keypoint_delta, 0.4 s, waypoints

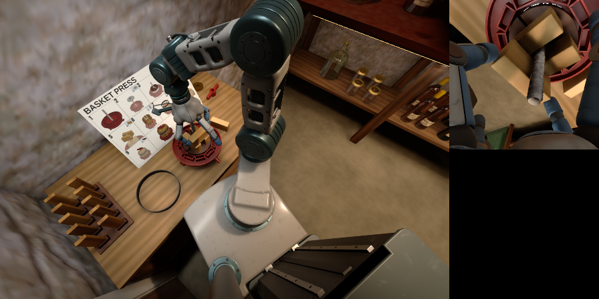R -102 584 386, 18 97 -14, 59 0 81, 90, tips 0 -54 157, 103 0 153, 0 55 157, -102 0 153. Base. Camera 738, 0 88 47, 100 0 0

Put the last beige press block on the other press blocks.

R512477512528491480461510522t500500500i521500486m500500500r479500486 B500500500
